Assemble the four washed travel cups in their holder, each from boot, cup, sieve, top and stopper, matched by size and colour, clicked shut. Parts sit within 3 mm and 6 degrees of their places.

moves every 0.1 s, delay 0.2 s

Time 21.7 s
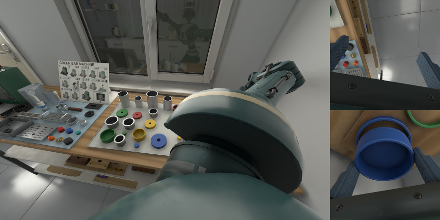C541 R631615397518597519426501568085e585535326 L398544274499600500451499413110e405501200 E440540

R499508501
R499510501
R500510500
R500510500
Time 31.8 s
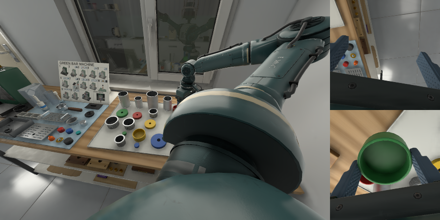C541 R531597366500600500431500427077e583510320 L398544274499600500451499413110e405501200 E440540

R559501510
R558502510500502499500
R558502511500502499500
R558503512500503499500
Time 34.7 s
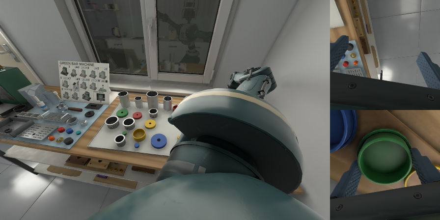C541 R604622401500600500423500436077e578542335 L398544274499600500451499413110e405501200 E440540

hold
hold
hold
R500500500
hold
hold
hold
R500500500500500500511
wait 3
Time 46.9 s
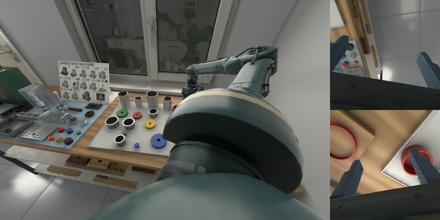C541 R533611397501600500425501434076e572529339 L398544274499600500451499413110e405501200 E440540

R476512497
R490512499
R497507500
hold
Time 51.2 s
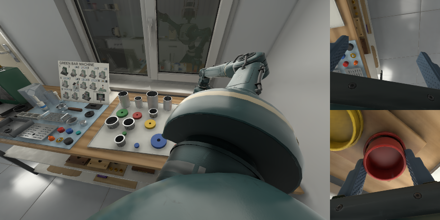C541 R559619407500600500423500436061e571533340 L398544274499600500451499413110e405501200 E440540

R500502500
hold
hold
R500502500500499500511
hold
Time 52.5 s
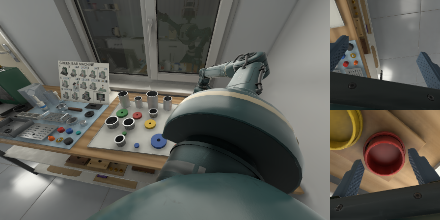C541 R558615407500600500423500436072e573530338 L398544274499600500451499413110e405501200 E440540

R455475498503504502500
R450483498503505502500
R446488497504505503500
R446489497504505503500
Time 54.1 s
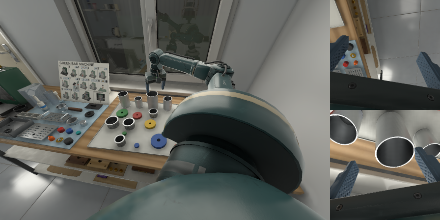C541 R482590403490597522410500457091e551545351 L398544274499600500451499413110e405501200 E440540

hold
hold
R497503504
R495506509
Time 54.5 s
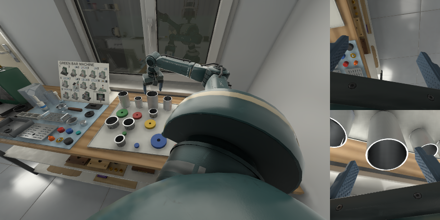C541 R479593402489597523409500458091e550547351 L398544274499600500451499413110e405501200 E440540

R494510511
R495514510
R496521505
R499526502
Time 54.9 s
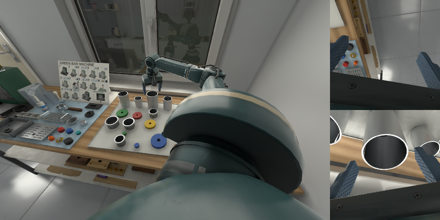C541 R477597406489597523409500458091e546549352 L398544274499600500451499413110e405501200 E440540

R500524500
R500517500
R500509500e499498501
hold
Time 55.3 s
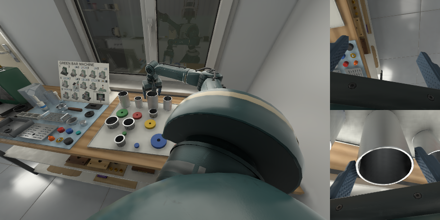C541 R476605407489597523409500458091e545551352 L398544274499600500451499413110e405501200 E440540

hold
R500500499500500500474
hold
hold
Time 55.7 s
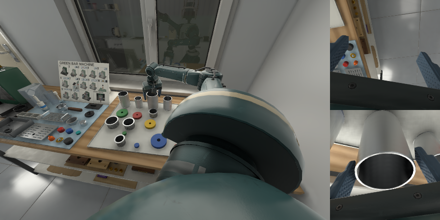C541 R477607407489597523409500458091e545550352 L398544274499600500451499413110e405501200 E440540

hold
hold
hold
R500499500
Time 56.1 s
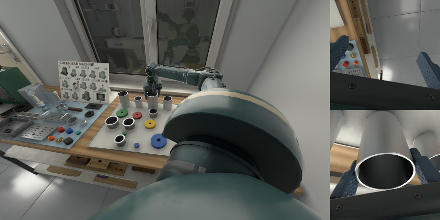C541 R477607407489597523409500458076e545550352 L398544274499600500451499413110e405501200 E440540

R500491500
R501480500
R505464500500501500500
R509452500500502500500
R517448500500505500500
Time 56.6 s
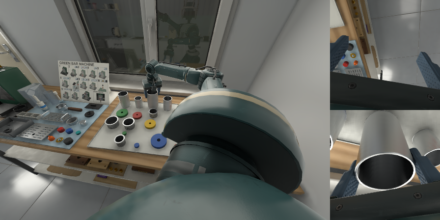C541 R477599407489597523409500458076e546549352 L398544274499600500451499413110e405501200 E440540

R526451499500507500500
R536458499500509500500
R545466499500511500500
R551476499500512500500
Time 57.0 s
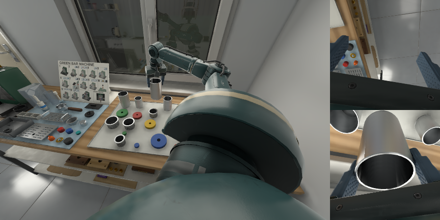C541 R488579407492597525406500467076e552543351 L398544274499600500451499413110e405501200 E440540

R555483499500514500500
R557488498500514500500
R557492498500514500500
R557494498500514500500e530482475
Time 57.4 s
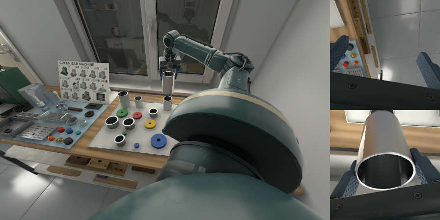C541 R507572406495597526401500483076e563537346 L398544274499600500451499413110e405501200 E440540

R557495499500514500500e526487476
R558497499500514500500
R559499498500515500500
R558501498499515500500
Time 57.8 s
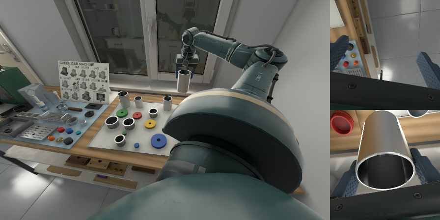C541 R530569406500596526400500503076e576529335 L398544274499600500451499413110e405501200 E440540

R558501498500514499500
R557503498500514499500
R558504498500515500500
R557506498500514500500
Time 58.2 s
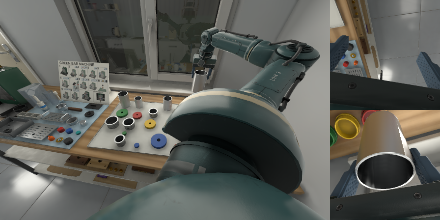C541 R557570406507597525403500526076e585524324 L398544274499600500451499413110e405501200 E440540

R557508498500514500500
R556510497500514499500
R556512498500514499500
R555516498500514499500
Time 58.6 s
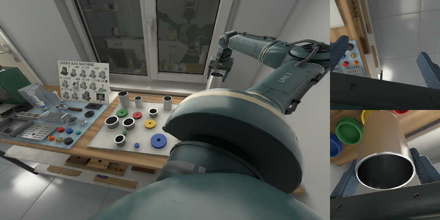C541 R581574405511597523411500545076e589524319 L398544274499600500451499413110e405501200 E440540

R554519498500513500500
R551523497500513500500
R545525498500511500500
R531524499500508499500
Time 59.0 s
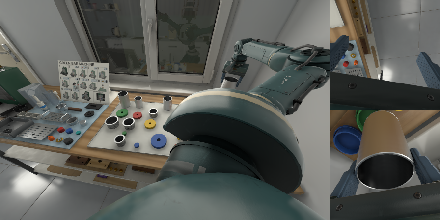C541 R601580405515597521420500560076e590526318 L398544274499600500451499413110e405501200 E440540

R517519499500504499500
R506510500
R502503500500501500500
hold
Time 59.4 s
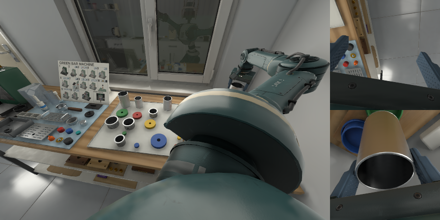C541 R613590404518597519426500567076e589531320 L398544274499600500451499413110e405501200 E440540

hold
R507500497
R516500494
R521501492
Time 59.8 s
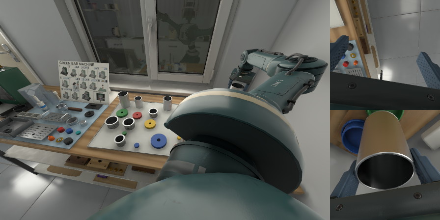C541 R613590404518597519427500568076e589531320 L398544274499600500451499413110e405501200 E440540

R520502492
R520504492
R520504492
R521505492
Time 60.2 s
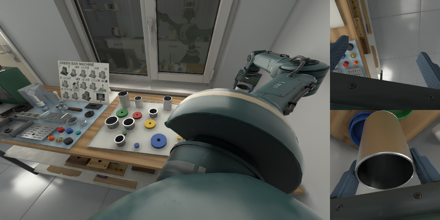C541 R622591401518597519426500568076e590532319 L398544274499600500451499413110e405501200 E440540

R520506493
R514507495
R507508497
R502509499
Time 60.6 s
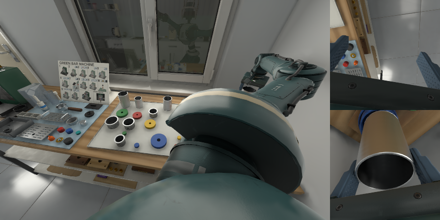C541 R630594398517597519427500568076e590535319 L398544274499600500451499413110e405501200 E440540

R501509500
R500510500
R500510500
R499510500
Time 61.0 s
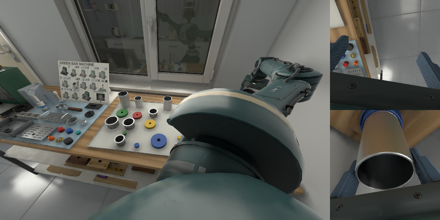C541 R631598398518597519427500568076e590537319 L398544274499600500451499413110e405501200 E440540

R499509500
R500509500
R500508500
hold
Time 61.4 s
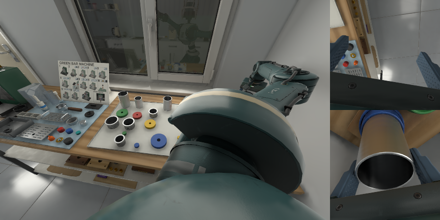C541 R631602398518597519427500568076e590539320 L398544274499600500451499413110e405501200 E440540

hold
hold
R500500500
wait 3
R500501500500500500511
hold
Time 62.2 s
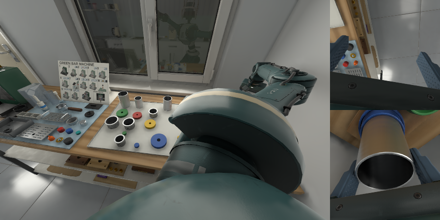C541 R631602398518597519427500568076e590540320 L398544274499600500451499413110e405501200 E440540

hold
hold
R500497500
R500489500
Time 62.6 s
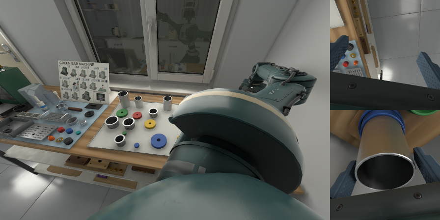C541 R631603398518597519427500568087e590540320 L398544274499600500451499413110e405501200 E440540

R499476500
R497460500500499500500
R492451500500498500496
R484450500500497500500
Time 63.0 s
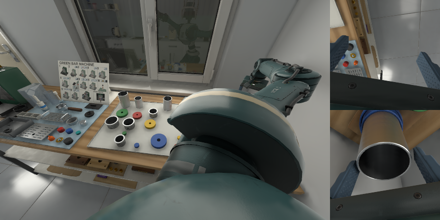C541 R630593398518597519426500567087e591535319 L398544274499600500451499413110e405501200 E440540

R475460501501495500500
R464478503501493500500
R455494504501492500500
R446502504501490500500
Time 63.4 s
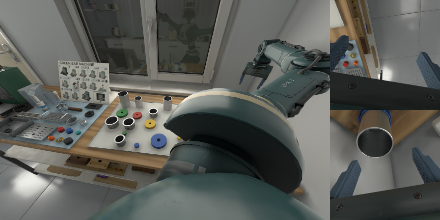C541 R623577398517596521423500563083e591528316 L398544274499600500451499413110e405501200 E440540

R443504504501489500500
R441505504501489501500
R441505504501489501500
R441505504501489501500
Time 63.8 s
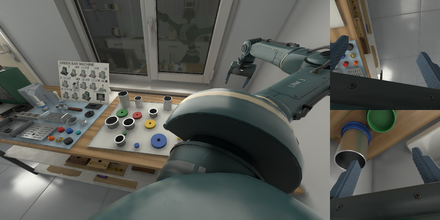C541 R597578400514596525413499550083e593525311 L398544274499600500451499413110e405501200 E440540

R441504504501489500500
R440505504501489500500
R441505504501489500500
R441505504501489501500
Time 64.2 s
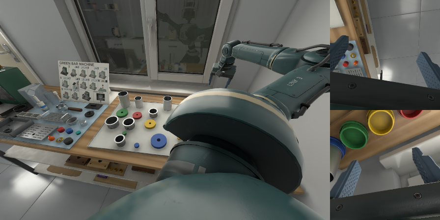C541 R573580401510595528407499536083e591524314 L398544274499600500451499413110e405501200 E440540

R441504503501489501500
R440505503501489500500
R440505503501489500500
R441505504501489500500
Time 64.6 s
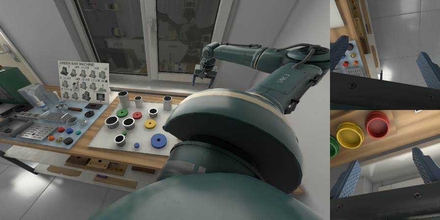C541 R548582402505595531402498521083e587525322 L398544274499600500451499413110e405501200 E440540

R441504504501489500500
R440504503501489500500
R441505503501489500500
R441505503501489500500
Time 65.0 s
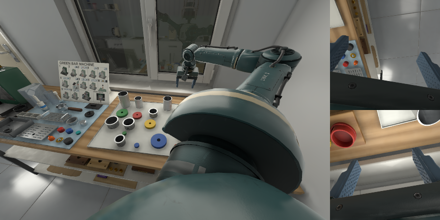C541 R523584403500595532400498505083e578529334 L398544274499600500451499413110e405501200 E440540

R441504503501489500500
R440504503501489500500
R441505503501489500500
R441505503502489500500
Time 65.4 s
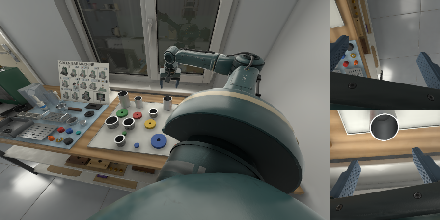C541 R502586404496594533400499491083e568534342 L398544274499600500451499413110e405501200 E440540

R441505503502489501500
R441504503501489501500
R441504503501489500500e452514513
R441504503502489500500
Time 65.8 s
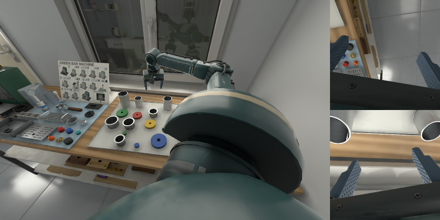C541 R474588405489594533404498474083e546546353 L398544274499600500451499413110e405501200 E440540

R441504502502489500500
R441506502501489500500
R441507503501489500500
R442510503502489500500
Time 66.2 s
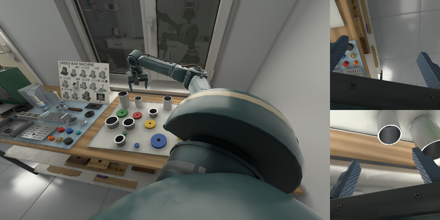C541 R453590405485593533408499461083e531549355 L398544274499600500451499413110e405501200 E440540

R449513502502491500500
R465514502501494500500
R482513502501496501500
R494507501
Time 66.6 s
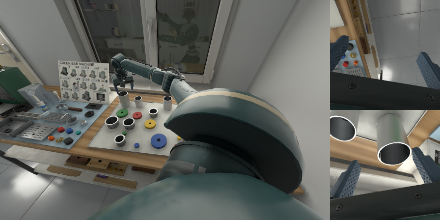C541 R431594406481593531414500448083e508552353 L398544274499600500451499413110e405501200 E440540

hold
R500500500
hold
R499501503
R496502509
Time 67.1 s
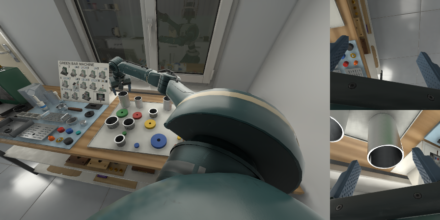C541 R428597406480593532416500446083e504553352 L398544274499600500451499413110e405501200 E440540

R492505514
R490508516
R492513513
R496522507
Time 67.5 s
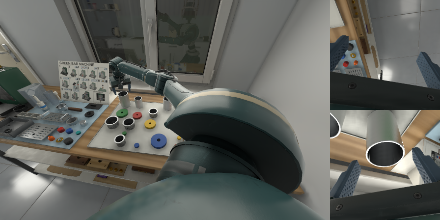C541 R426598410480593532416500446083e499553351 L398544274499600500451499413110e405501200 E440540

R499527503
R501525501
R500518500
R500509499
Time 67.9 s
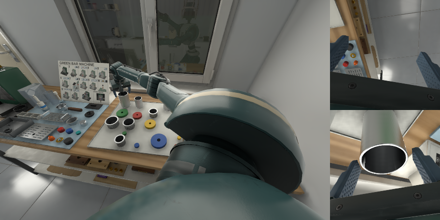C541 R424606413480593532416500446083e493554347 L398544274499600500451499413110e405501200 E440540

hold
hold
R500500501500500499474
hold
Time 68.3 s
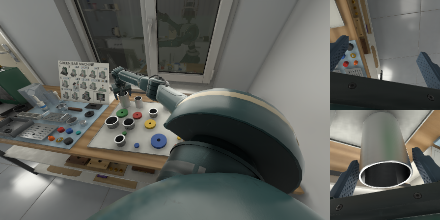C541 R424611413479593532416500446083e492556347 L398544274499600500451499413110e405501200 E440540

R500500500500500500500
R501500500
hold
hold
